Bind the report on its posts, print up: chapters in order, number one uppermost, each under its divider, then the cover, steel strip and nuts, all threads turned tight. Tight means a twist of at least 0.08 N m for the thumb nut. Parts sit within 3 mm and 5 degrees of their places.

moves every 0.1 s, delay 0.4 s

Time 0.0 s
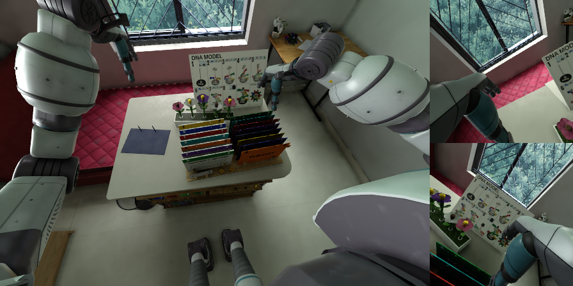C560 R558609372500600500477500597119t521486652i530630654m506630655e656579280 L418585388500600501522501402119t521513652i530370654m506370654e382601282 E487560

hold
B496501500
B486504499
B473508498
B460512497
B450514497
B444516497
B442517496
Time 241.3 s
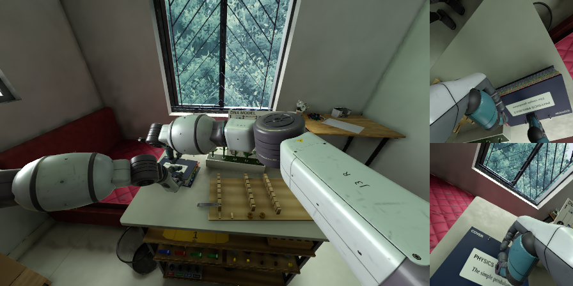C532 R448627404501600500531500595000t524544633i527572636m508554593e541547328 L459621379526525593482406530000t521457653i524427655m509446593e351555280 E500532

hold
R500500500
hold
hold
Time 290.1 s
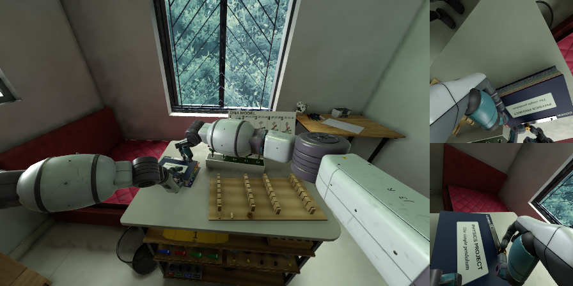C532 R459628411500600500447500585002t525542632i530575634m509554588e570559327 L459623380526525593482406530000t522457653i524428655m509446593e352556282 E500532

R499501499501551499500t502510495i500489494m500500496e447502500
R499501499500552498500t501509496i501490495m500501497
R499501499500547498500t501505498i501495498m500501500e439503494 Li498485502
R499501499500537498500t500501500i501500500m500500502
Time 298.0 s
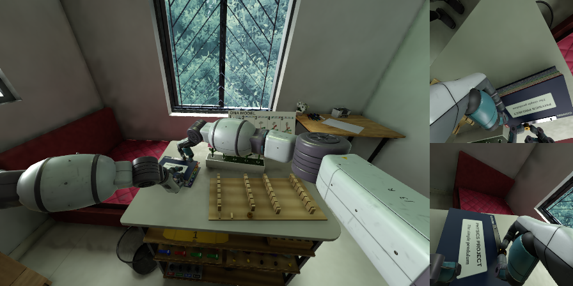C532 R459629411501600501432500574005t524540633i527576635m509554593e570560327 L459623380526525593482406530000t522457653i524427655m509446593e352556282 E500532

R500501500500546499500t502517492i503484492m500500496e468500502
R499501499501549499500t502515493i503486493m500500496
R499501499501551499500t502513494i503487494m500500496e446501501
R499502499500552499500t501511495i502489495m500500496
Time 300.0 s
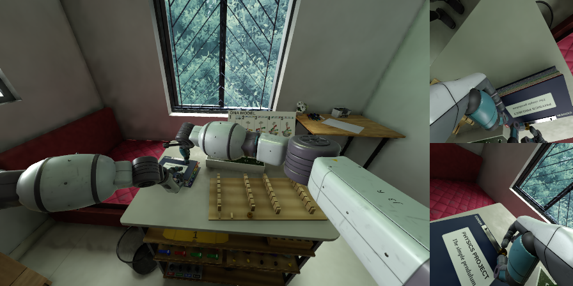C532 R459629410502600500466500594009t524537633i527579635m509553588e567561327 L459623380526525593482406530000t522457653i524427655m509446593e352556282 E500532

R500501501499518500500t503521490i504481490e497502500
R500501500499530500500m500500496e493507500
R499501499500537500500m500500496
R498502499501542500500t502517491i496484491m500500496
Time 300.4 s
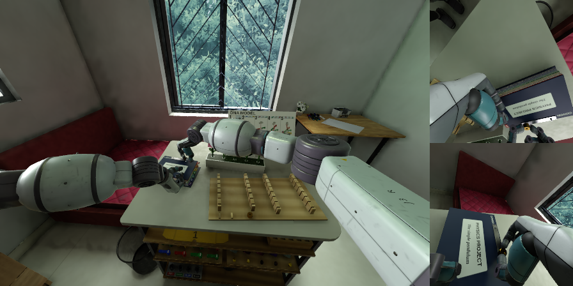C532 R459628411500600501432500574005t524540632i527576634m509554592e571561326 L459623380526525593482406530000t522457653i524427655m509446593e352556282 E500532

R498502499501546499500t503515493i494487493m500500496e466500503
R498502500500549499500t504513494i497488494m500500496
R500502500500551499500t503511495i502489495m500500496e447501500
R500502499500552499500t503509496i502492496m500501497e439499498
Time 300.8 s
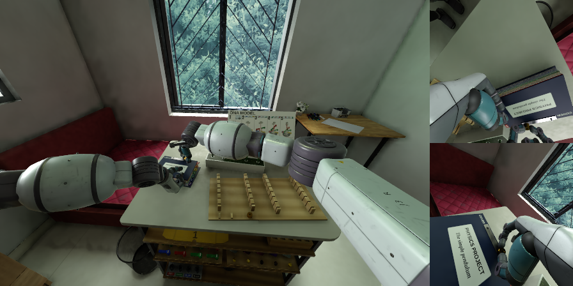C532 R460628411500600500466500594001t523542633i535574634m509554586e568563327 L459623380526525593482406530000t522457653i524427655m509446593e352556282 E500532

R499502499500547498500t501505498i500495498m500500499e437496496
R499502499500537498500t499501500i499500500m500500502
R499501499500520498500t499500500
R500502500499496498500t499499500i500501500
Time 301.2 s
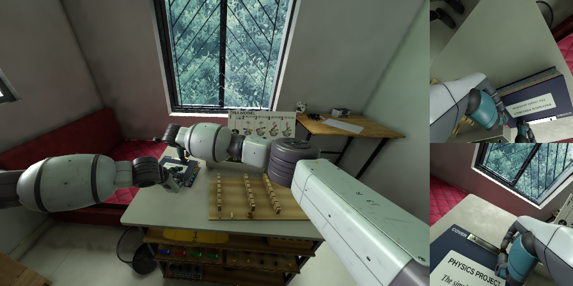C532 R459628410498600500537501593002t524542633i527575635m509554581e551564327 L459623380526525594482406530000t522457653i524427655m509446593e352556282 E500532

R501502502499475499500
R501502503500459500500t500498500i500501500e553494507
R501502503500450500500t500496500i500502500
R501502502499448500500i500502499e559494502
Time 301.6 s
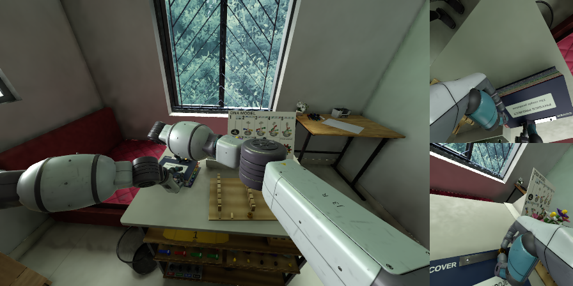C532 R459628409499600501579500561004t524542633i526577636m509555581e532564325 L460623380526525593481406530000t522457653i524427655m509446593e352556282 E500532

R501502502499449501500
R501501503499452501500m500499504e542499498
R500502503499455501500m500500507
R499501503499458502500m500500508e523500497
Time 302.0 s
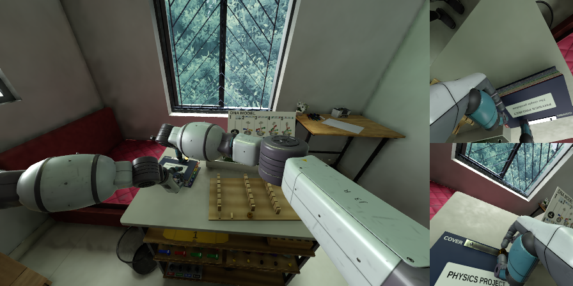C532 R459629410501600500536499593007t524539633i526578636m509555582e550562328 L459623380526525593482406530000t522457653i524427655m509446593e352556282 E500532

R500501503499465502500t500504500i500497500m500500507e514496499
R500500503500473502500t500505500i500496500
Ri500496500
R500502502499503501500t500500499i500499500e501497500
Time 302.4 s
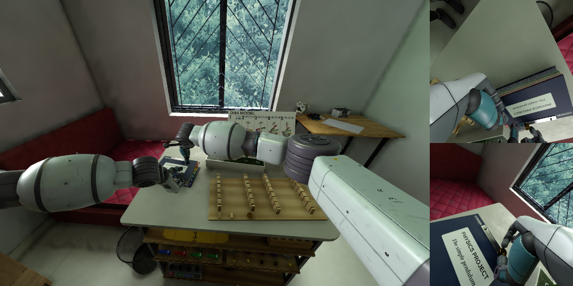C532 R459629410502600500459501591010t524537633i527580635m509554587e569561327 L459623380526525593482406530000t522457653i524427655m509446593e352556282 E500532

R500502501499517500500t501506496i501494497m500500498e498501500 Li499484502
R500502500500529500500t502515493i503487493m500499496e495509499
R500502499500537500500t502519491i503484491
R500502499500542500500t502516492m500500496 Li498483502
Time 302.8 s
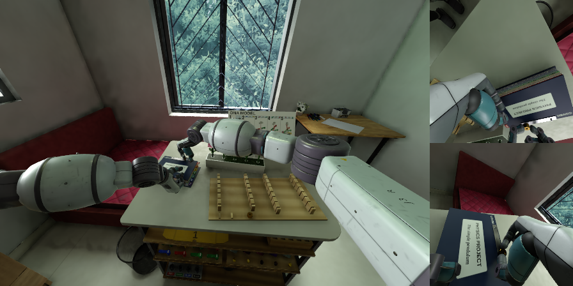C532 R459628411500600501433500574005t524540633i526576635m509554592e570561327 L459623380526525593482406530000t522457653i524427655m509446593e352556282 E500532

R499502499500546499500t502517492i503483491m500500496e466500503
R499502499500549499500t502515493i503484492m500500496 Li498483503
R499502499501551498500t502514494i503485493m500500496e446502500
R499502499500552498500t501512495i502487494m500500496 Li498483503
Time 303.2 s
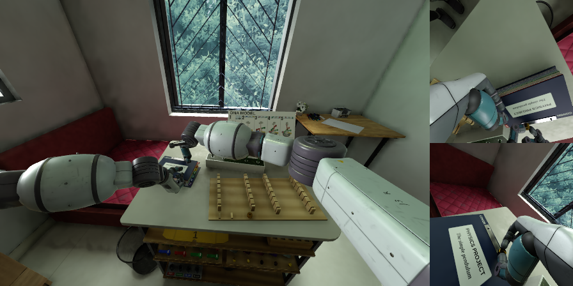C532 R459628410499600500466500594002t524542632i527576635m509553589e568562327 L459623380526525593482406530000t522457653i524428655m509446593e352556282 E500532

R498502499500547498500t501511495i502488494m500500496e438498495
R498502499500537498500t501509496i502490495m500501497
R499502499500524498500t501507497i502491496
R499502499499511499500i502492496m500502499
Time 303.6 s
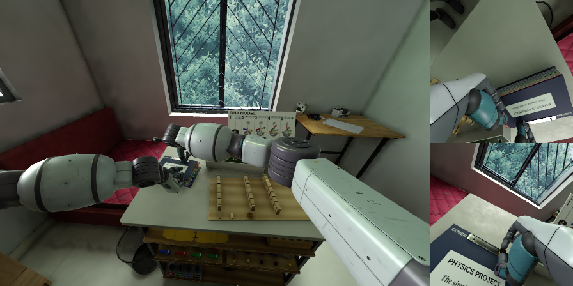C532 R460629410498600500537501593002t524542632i527575635m509553584e551564327 L459623380526524594482406530000t522457653i524426655m509446593e352556282 E500532

Rt500506498i501493496m500502499
Rt500505498
Li498485503
Rt500503499i501496498
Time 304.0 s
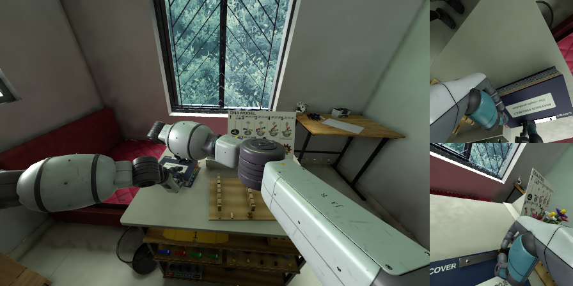C532 R459628410499600501581500559002t525542633i527575635m509554580e531564325 L460623380526525594481406530000t522457653i524426655m509446593e352556282 E500532

R500502499500501500500t500501500i500499500
R501502499500496500500t500499500i500501500
R501503500500485500500e521496506
R501503502499472500500t500498500i500501500 Li499486501
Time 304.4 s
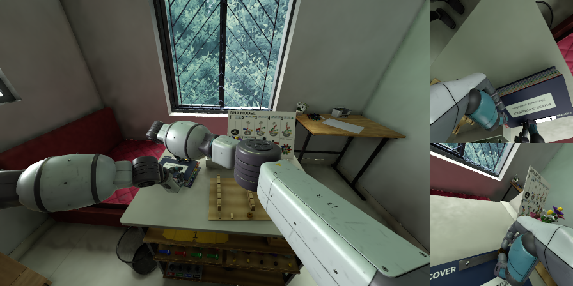C532 R459628410500600500582500557003t525542633i527575635m509556579e529564325 L459623380526525593482406530000t522457653i524426655m509446593e352556282 E500532

R501502503499458500500i500501500
R501502503499450500500t500497500i500502500e561495505
R501502502499448501500
R501502502499449501500e553497499
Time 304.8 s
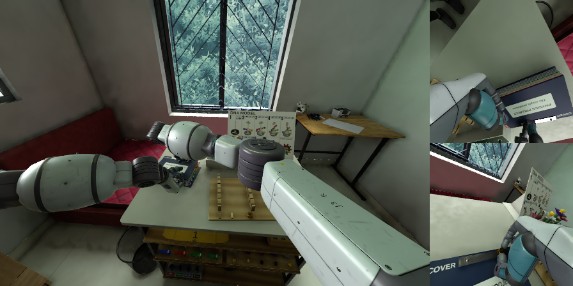C532 R460629409500600501577499564005t525541633i526577635m509556579e533563326 L460623380526525593481406530000t522457653i524426656m509446593e352556282 E500532

R500501503499451501500m500498505
R499500503499455502500m500500507e533500497 Li498484503
R500502503499460502500m500500507 Li498483503
R500501503499465502500t499503501i500497500m500499510e514496499
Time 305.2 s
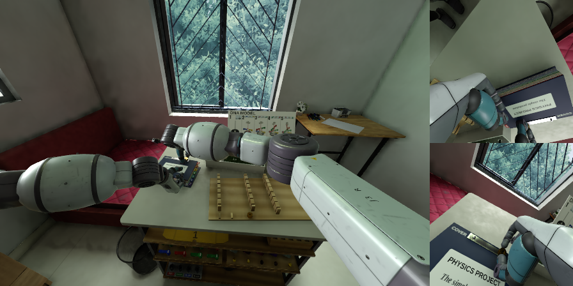C532 R460629410501600500518500598009t525538633i526579635m509556579e556561328 L459623380526525593482406530000t522457653i524428654m509446593e352556282 E500532

R499501503499473502500t500501500i500499499
R500500503500485501500t500507498i501493497m500500502
R500502501500501501500t500501500i500498500m500500501
R500501501500516501500i500499500
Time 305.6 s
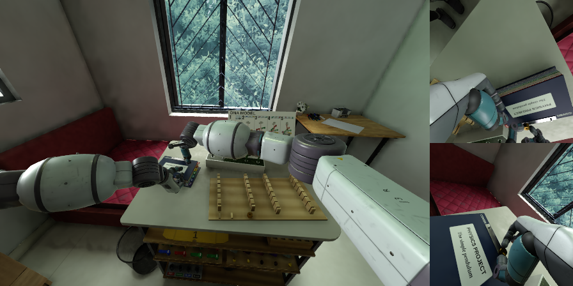C532 R460629410502600500453500588010t525537633i526579635m509556585e569561327 L459623380526525593482406530000t522457653i524427655m509446593e352556282 E500532

R500501500499528500500t501508496i502492496m500500498e495507499
R500502500500536500500t502517492i503484492m500499496
R500502500500542500500t502517491i503483490
R500502499500546499500t502517492i503482491m500500496e468500503
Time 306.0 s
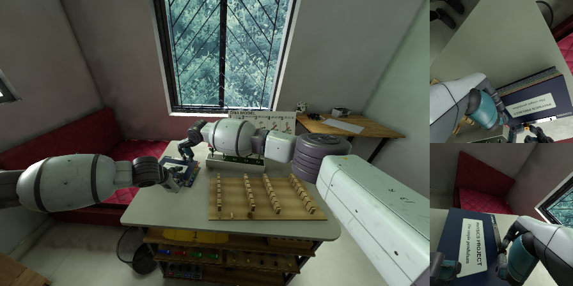C532 R459629411500600501435500576004t524541633i527576635m509554592e571560327 L459623380526525593482406530000t522457653i524427655m509446593e352556282 E500532

R500502499500549499500t502515493i503483492m500500496 Li499485502
R499502499501551499500t501514494i503485493m500500496e448502501
R499502499500552498500t501513494i503486493m500500496
R499502498500548498500t501508497i502492496m500500499e439499495 Li498484502
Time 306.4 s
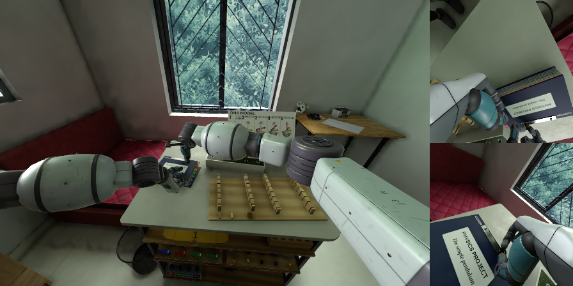C532 R460629410499600500480500598002t525542632i527576635m509553589e566563327 L459623380526525593482406530000t522457653i524427655m509446593e352556282 E500532

R499502498500538498500t500501499i500499499m500500502
R499502499500521498500t500499500i499500500
R500502500499498499500i499501500
R501502501499477499500t500499500e527494506 Li498483503
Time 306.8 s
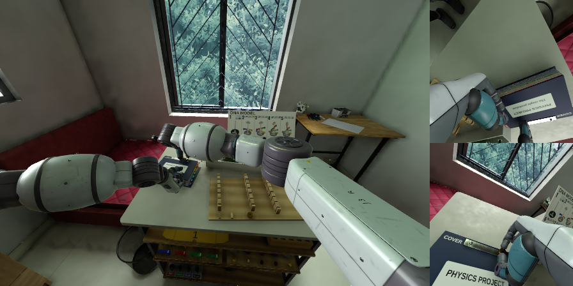C532 R460628410498600500553501585002t525542633i527575635m509553584e546564327 L459623380526525593482406530000t522457653i524427655m509446593e352556282 E500532

R501502502500461499500t500498500i500501499
R501502503499451500500t500497500i500502499e560493505
R501502503499447501500
R500501503499448501500t500498500i500501500e554496499 Li498484503
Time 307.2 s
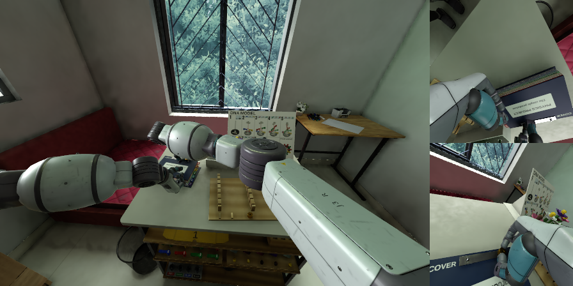C532 R460629409499600500576500565004t525541632i526577636m509553586e534564326 L460623380526525593481406530000t522457653i524428654m509446593e352556282 E500532

R500501502499451501500t500499500m500500501
R500501503499455501500m500500504e533500497
R500502503499459502500t499500501m500501505
R500501503499464502500t499503501i500498501m500501506e515497498
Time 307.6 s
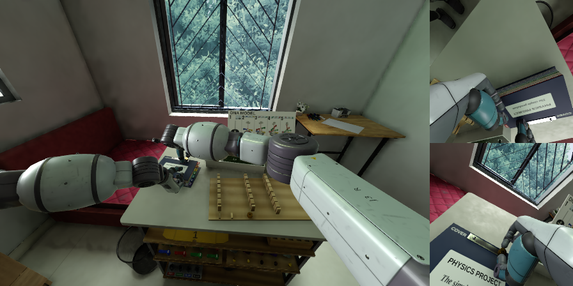C532 R460629410501600500519500598007t525539632i526579635m509553586e555561328 L459623380526525593482406530000t522457653i524427655m509446593e352556282 E500532

R500501502500472502500t499505501i500496501 Li499486502
R499500503500484501500t500504500i500495500
R499502501499501501500t501503498i501497498m500500499e501498500
R500501501499516501500t502509495i502492495m500500496e500500500
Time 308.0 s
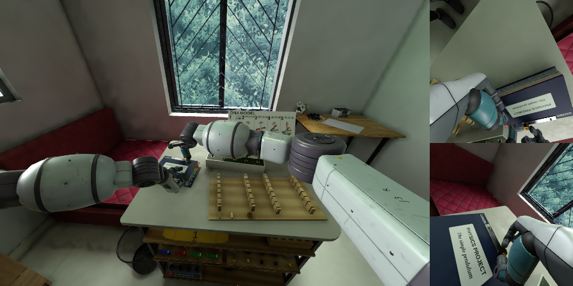C532 R459629410501600500454501589009t525537633i526579635m509554589e569560327 L459623380526525593482406530001t522457653i524426656m509446593e352556282 E500532

R500502500500528500500t502515492i503487492e496509499 Li499486501
R500502500500536500500m500500496
R500501500500542500500t501515494i502485493m500500496 Li498485502
R499501499500546499500t502514494m500500496e468500503
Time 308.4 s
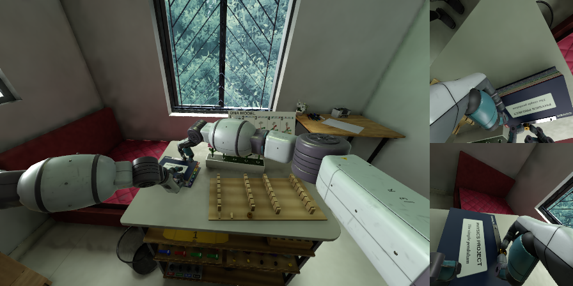C532 R460629411500600500437500578004t524541633i527576635m509554592e571560327 L460623380526525593482406530000t522457653i524427656m509446593e352556282 E500532

R499501499501549498500t501513494i502486493m500500496
R499501499501551498500t501511495i502487494m500500496e448502500 Li498484503
R499501499500552499500t501509496i502489495m500500496
R499501499500548499500t500506497i501493497m500500499e439503495
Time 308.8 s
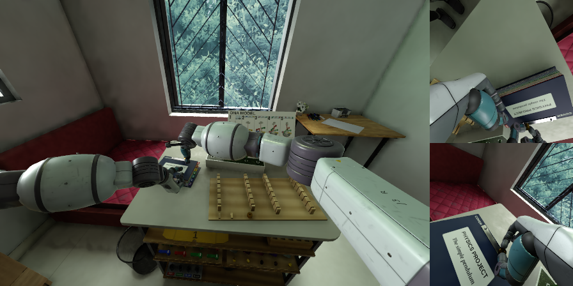C532 R460629410499600499480500598002t525542632i527576635m509554587e566562327 L459623380526525593482406530000t522457653i524429654m509446593e352556282 E500532

R499501498500538498500t500501499i500499499m500500502
R500501499500522498500t500499500i500501500
R500501500499498499500
R501501501499477499500t500499500i500501500e529496505
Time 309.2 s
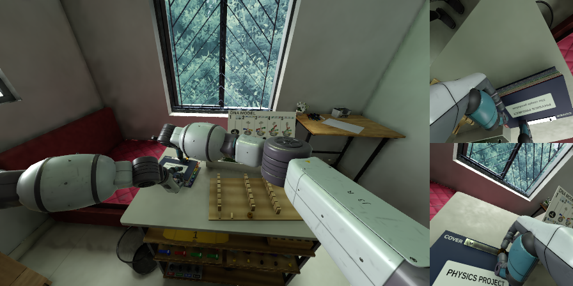C532 R460629410498600500553501585002t524542633i526576635m509555582e546564327 L460623380526525594482406530000t522457653i524427655m509446593e352556282 E500532

R502502503500460499500t500498500
R501502503500451500500t500497500i500502499e560494505
R501502503499448501500
R500501503499449501500e553496499
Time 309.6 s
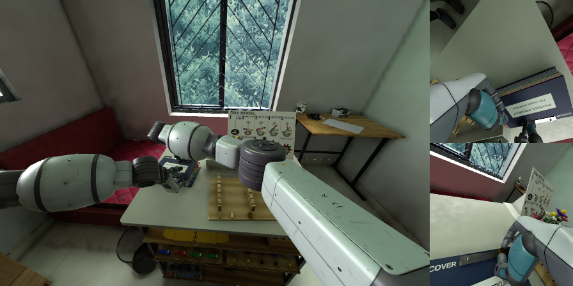C532 R460628409499600500576500565004t525542633i526578636m509554584e534564326 L460623380526525593481406530000t522457653i524427655m509446593e352556282 E500532

R500502502499452501500t500499500m500500504
R500501503499455502500i500499500m500500506 Li499485502
R500501503499458502500m500500506e524501497
R500501503499464502500t499503501i500498501m500500505e514494499
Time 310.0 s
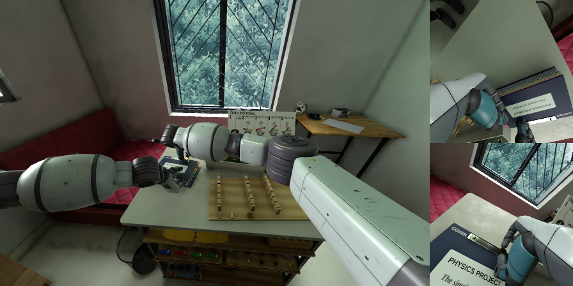C532 R460629410501600500510500600008t525539633i526580635m509555584e560562328 L459623380526525593482406530000t522457653i524427655m509446593e352556282 E500532

R499500503500473502500t499504501i500496501 Li498485502
R500501503500485501500t499500500i500499500
R500502502499501501500t501506497i501494497m500500499 Li498484502
R500502501499516501500t502513494i503488494m500499496
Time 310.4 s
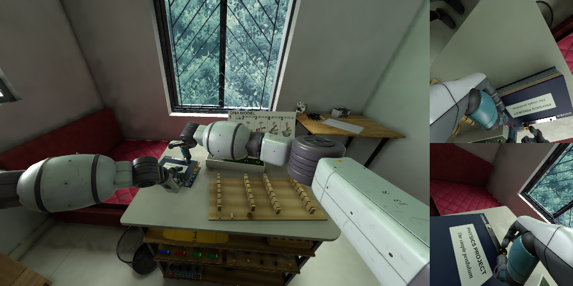C532 R459629410502600500453501588009t525538633i526579635m509554590e569562327 L459623380526525593482406530000t522457653i524428655m509446593e352556282 E500532

R500502500500528500500t502518491i503484491e495507500
R500501499500536500500t502516492m500500496
R500501499500542500500t502516493i503484492m500500496 Li498483503
R500501499500546499500t502514493i503485492m500500496e467500503
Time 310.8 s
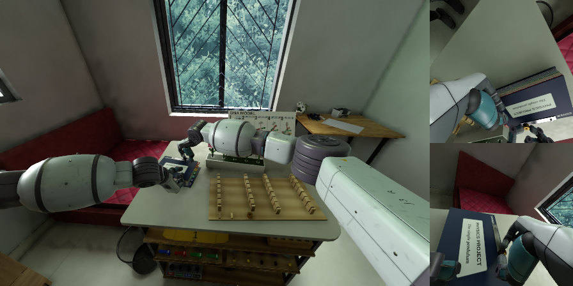C532 R460629411500600500435500576005t524540633i526576635m509554592e571561326 L459623380526525593482406530000t522457653i524428654m509446593e352556282 E500532

R499501499500549499500t502513494i503486493m500500496
R499501499501551499500t501511495i501487494m500500496e447502501
R499501499501552498500t501510495i501489494m500500496e440499498
R499501499500548498500t501509496i501490495m500501497e438496496
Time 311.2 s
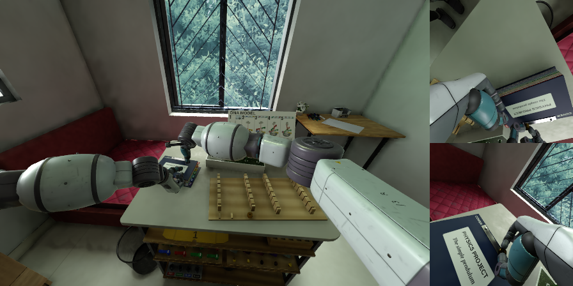C532 R460629410499600500480500598002t524542632i527576635m509554587e566563327 L459623380526525593482406530000t522457653i524428654m509446593e352556282 E500532

R499501499500538498500t501508496m500501498
R499501499500526498500i502491496m500502498
R500501499500513499500t500507497
Ri501492496
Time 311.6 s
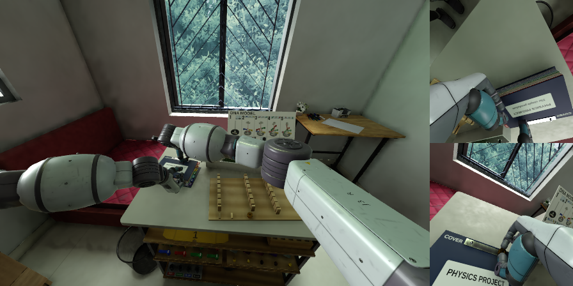C532 R460629410498600500552501585002t524542633i526576635m509554581e546564327 L460623380526525594482406530000t522457653i524427655m509446593e352556282 E500532

Rt500506497
hold
Rt500504498i501495498
Rt500501500i500499500
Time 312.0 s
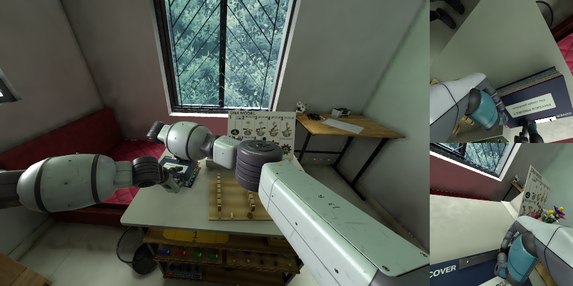C532 R460629409499600500582500557003t525542633i527576635m509556579e530564325 L460623380526525593481406530000t522457653i524427655m509446593e352556282 E500532

R501502500500497500500t500499500i500501500
R501502501500487500500
R501502502499473500500t500499500i500501500e536495507
R502502503499460500500t500499500i500501500
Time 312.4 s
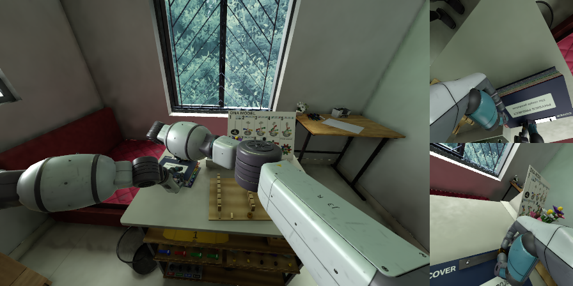C532 R460629409500600500582500557003t525542633i527576635m509556578e529564325 L460623380526525593482406530000t522457653i524427655m509446593e352556282 E500532

R502501503500451500500t500498500i500502500e561494506
R501502503499448501500t499498500
R501501503499448501500e554497499
R500501503499451501500i500499500m500500502
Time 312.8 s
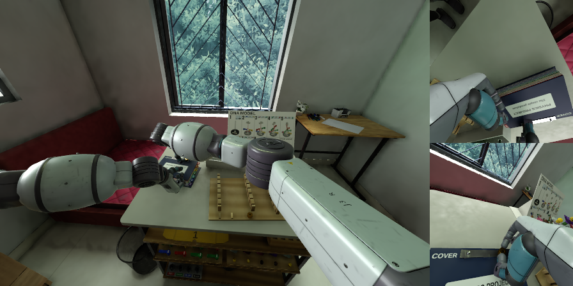C532 R460629410500600500563500578006t525541633i526578636m509556578e537564326 L460623380526525593481406530000t522457653i524427655m509446593e352556282 E500532

R500501503499455502500t500499500i500499500m500499507e534499497
R500502502499458502500t500499500m500498509 Li498485503
R500501503500464502500t499503500i500497500m499499512e515496499
R500501503500473502500t500501500i500498499
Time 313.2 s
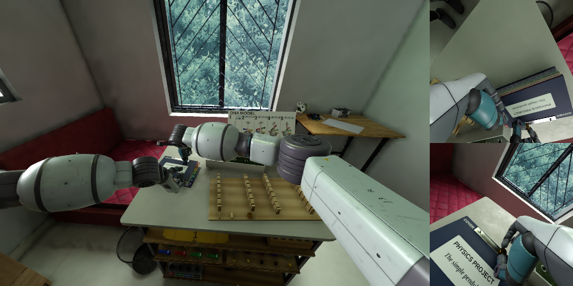C532 R460629410502600500492500600009t525539633i526580635m509556578e560562327 L459623380526525593482406530000t522457653i524427655m509446593e352556282 E500532

R500500503499485501500t500507498i501493497m500500502
R499501502499501501500t502515494i503486493m500500496 Li499486501
R499501501500516501500t503521489i504480489 Li499486501
R500501500500528500500t502519490i503483490m500500496e496508499
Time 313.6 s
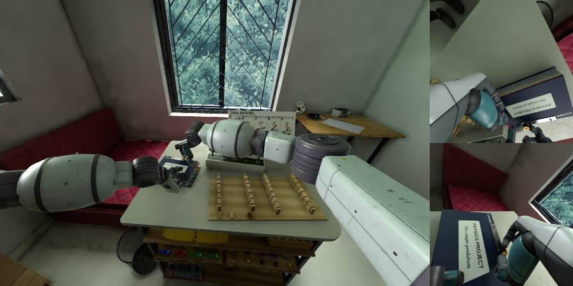C532 R460629410501600501439500579006t524539633i526577636m508554591e570560327 L459623380526525593482406530001t522457653i524426656m509446593e352556282 E500532

R500501499500536500500t502518491i502483491m500500496
R500501500500542500500t502516492i503484492m500500496
R500501500500546500500t502514493i503486493m500500496e469500503
R500501499500549499500t502512494i502488494m500500496
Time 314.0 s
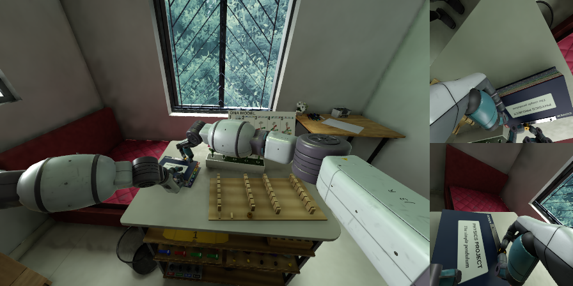C532 R460629411500600500445500584002t524542632i528575635m508554588e571560327 L459623380526525593482406530000t522457653i524428655m509446593e352556282 E500532

R499501499500551498500t502510495i502489495m501500496e447501501 Li498483503
R499501499500552498500t501509496i501490496e438498499
R499501499501549498500t501506497i501494497m500500499e438496496
R499501499501539498500t500501500i500499500m499500502
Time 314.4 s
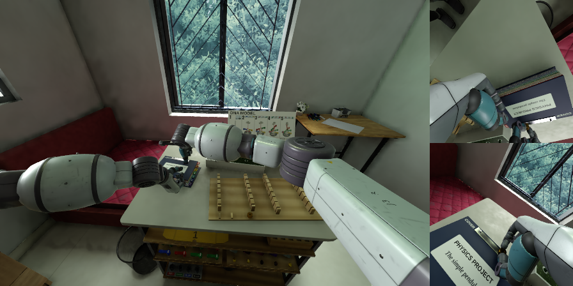C532 R460629410498600500507501600002t524542633i527575635m508554583e563563327 L459623380526525593482406530000t522457653i524428654m509446593e352556282 E500532

R500501499500522498500t500499500i500501500
R500501500500498499500
R501501502500477499500t500499500i500501500
R502501503500461499500t500499500i500500499e550493506
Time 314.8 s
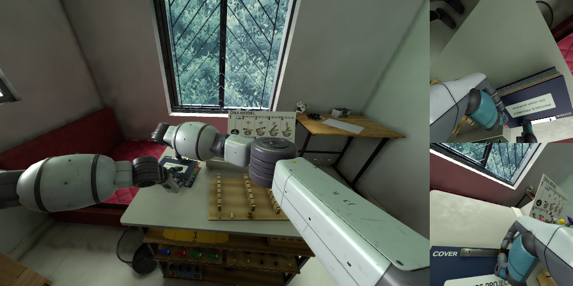C532 R460629409499600500571501570003t524542633i526576635m509554580e540563327 L460623380526525593481406530000t522457653i524427655m509446593e352556282 E500532

R501501504500451500500t500498500i500501499
R501501503499448501500t500498499i500501499e560494502
R501502503499449501500
R500501503499452501500t500499500m500500503e543499497
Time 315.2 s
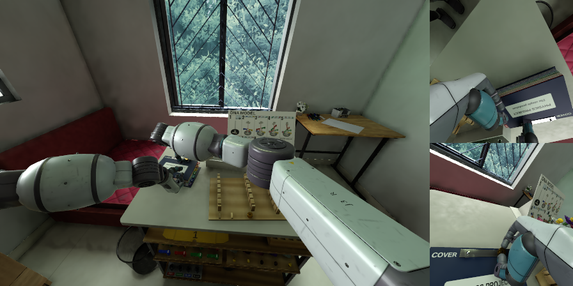C532 R460629409500600500562500578006t525540633i526578636m508554582e538563326 L459623380526525593482406530000t522457653i524427655m509446593e352556282 E500532

R500502503499456502500m500500507 Li499485502
R499501503499459502500i500500501m500500507e523500497
R500501503499464502500t500503501i500498501m500500508e514495499
R500500503500473502500t500505500i501496500m500500505 Li498485502
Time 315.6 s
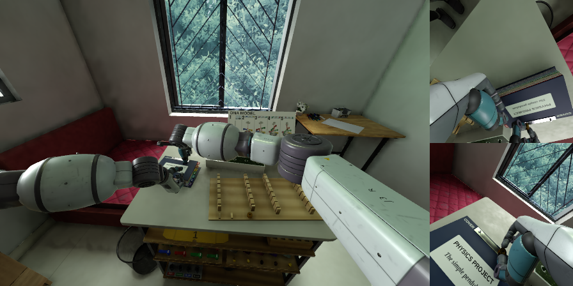C532 R460629410502600500482500598008t525538632i526579635m508554583e564561327 L459623380526525593482406530000t522457653i524427655m509446593e352556282 E500532

R500500503500485501500t500503499i501497498m500500502
R499501502499501501500t501510495i502490495m500500497
R500501501499517501500t502517491i503484491m501499496
R500501500500529500500t502520490i503482491m501500496e495507500 Li498483503
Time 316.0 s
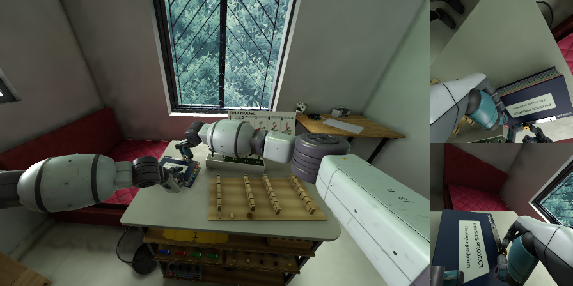C532 R460629411501600501438500579006t525539633i526578636m508554592e570560327 L459623380526525593482406530000t522457653i524428655m509446593e352556282 E500532

R500501500500536500500t502519491m500500496
R500501500500542500500t502518492i502483492m500500496
R500501500500546499500t502516492i503485492m500500496e468501502
R500502499500549499500t502514493i503487493m500500496e458500502
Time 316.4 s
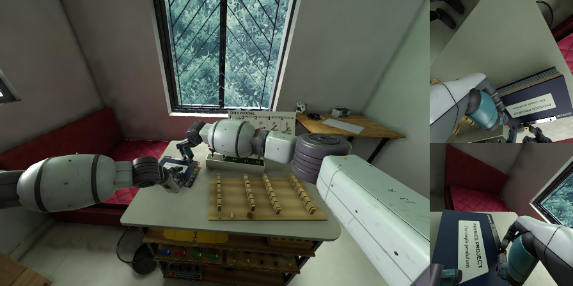C532 R460629410500600500446500584002t525542632i527576634m509553589e571560327 L459623380526525593482406530000t522457653i524428654m509446593e352556282 E500532

R500502499501551499500t502511495i502489495m500500496
R500502499500552499500t501509496i501491496m500500496e441503498
R499501499500548498500t501505498i501495498m500500499e438496496
R499501499500538498500t500501500i501499500m500500502
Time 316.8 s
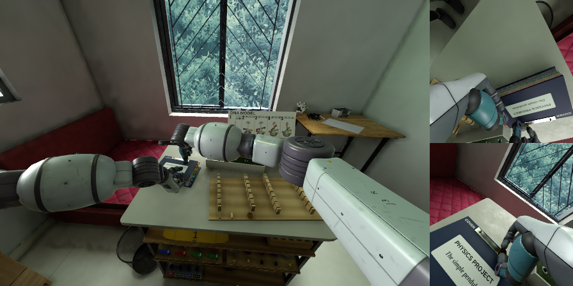C532 R460629410499600499507501600002t524542633i527576635m509554584e563563327 L459623380526525594482406530000t522457653i524427655m509446593e352556282 E500532

R500501499500522498500t499500500i501500500
R501502500500499498500t500499500i500501500
R501502502500477499500e529495505
R501502503499460500500t500498499i500501499 Li499485502
